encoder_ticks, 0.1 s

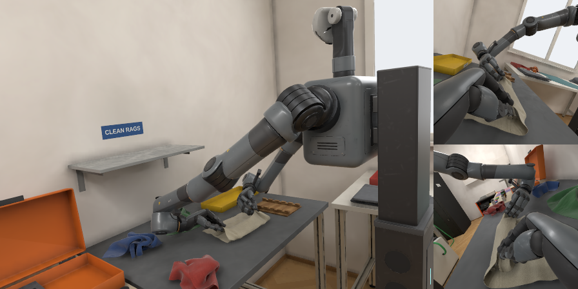R joints 63 25 -127 40 16 83 104, 454 -41 52, -83 31 -46, 31 95 8, 0, tips 15 43 124, 24 49 125, 6 55 127, -13 48 121. L joints 43 27 -35 30 119 -107 -62, 454 176 47, -77 -42 -47, -31 90 -29, 0, tips 16 -42 124, 24 -55 126, 6 -51 126, -13 -48 121. Torso joints 730. Base. Camera -297 927 502, 69 -71 -13, -72 -69 -8
2768,2331,603,2502,2229,2988,3235,0,15,43,124,24,49,125,6,55,127,-13,48,121,2538,2354,1649,2386,3405,827,1343,0,16,-42,124,24,-55,126,6,-51,126,-13,-48,121,730,0,0,2048

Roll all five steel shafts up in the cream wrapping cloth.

2742,2307,623,2439,2212,3027,3267,0,21,77,107,22,31,116,6,41,120,-12,49,120,2536,2289,1884,2338,3177,767,1358,0,21,-75,108,22,-32,117,6,-38,119,-13,-49,121,730,0,0,2048
